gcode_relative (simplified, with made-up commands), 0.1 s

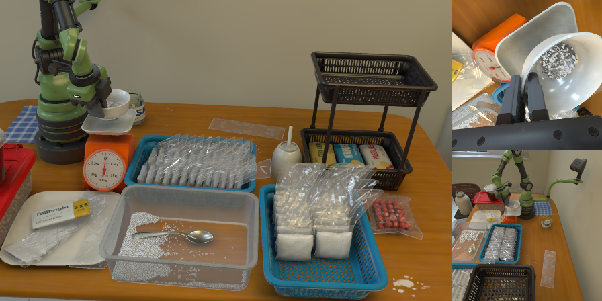R 144 -142 207, 9 28 -96, 29 91 29, 8. Camera 463 -1149 762, 0 84 -55, 100 3 3

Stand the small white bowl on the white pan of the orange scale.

G91 G1 X-0.1 Y-0.3 Z-4.9 A0.0 B0.0 C0.0 S5.2
